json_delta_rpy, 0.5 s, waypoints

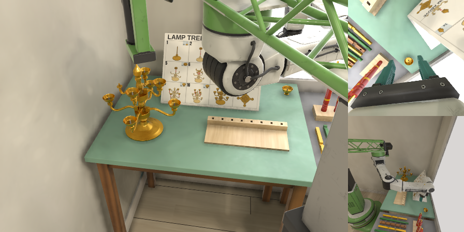R 702 -440 172, 0 1 -100, 87 50 0, 60. Base. Camera -251 315 765, 78 -23 -59, -31 -95 -4

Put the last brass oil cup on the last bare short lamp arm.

{"arm": {"position": {"x": 35.6, "y": -59.7, "z": -109.4}, "rotation": {"roll": -0.6, "pitch": -0.3, "yaw": 0.1}}, "base": {"forward": 0.0, "left": 0.1, "turn_left": 0.0}}
